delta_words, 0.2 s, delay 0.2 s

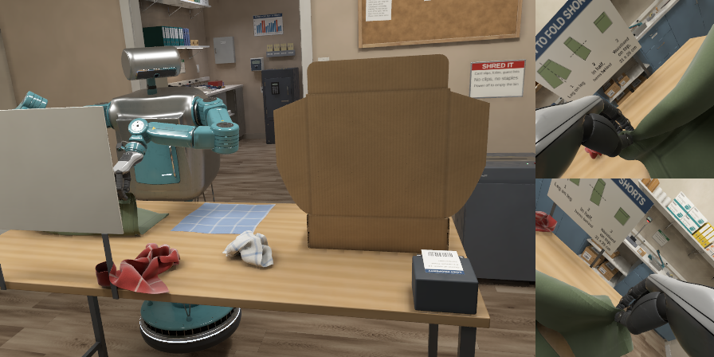R -836 296 1447, -3 99 -12, -25 -12 -96, 0, tips 17 45 122, 23 58 125, 3 55 124. L -481 402 1357, -3 99 -11, 24 12 96, 0, tips 14 -45 122, 23 -57 125, 4 -58 125. Base. Camera 536, -2 27 96, 100 7 0

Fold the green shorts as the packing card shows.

R right 5 up 1 near 31 tipaway 0t503530483i496475488m501493496 L right 6 near 30 tipaway 0 open 1t506471484i496522489m501513494 B474488500
